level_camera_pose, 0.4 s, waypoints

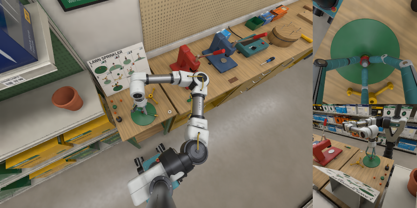R -100 849 342, 0 100 1, -52 0 85, 22, tips 0 -18 199, 15 9 199, -15 9 199. Camera 910, 0 91 42, 100 0 0
R475712336500600501448500585022t500500500i500500500m500500500

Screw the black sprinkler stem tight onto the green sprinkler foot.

R474710335500600501446500584030t500496500i504502500m496503500
